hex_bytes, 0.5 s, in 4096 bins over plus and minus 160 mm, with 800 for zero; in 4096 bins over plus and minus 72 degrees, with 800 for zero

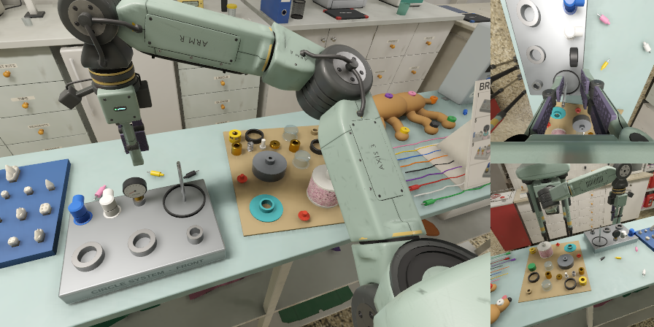R -195 357 397, 0 100 0, -33 0 95, 29. Base. Camera 558, 4 69 72, 100 -5 0

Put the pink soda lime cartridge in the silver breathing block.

25D6F07D67FA8057FF605800800800
